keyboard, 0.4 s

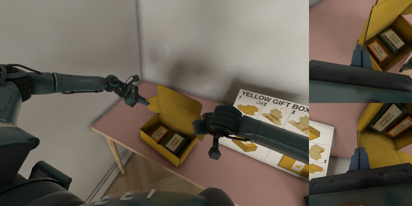R 196 417 314, 9 86 50, -99 12 -2, 2. L -41 440 508, 73 67 15, 9 12 -99, 2. Base. Head 24 41. Camera 615, 0 65 76, 100 0 0

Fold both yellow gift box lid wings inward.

R> a19 f7 s8 i6 e12 l1 x2 L> a2 f8 s21 i2 q13 l6 x2
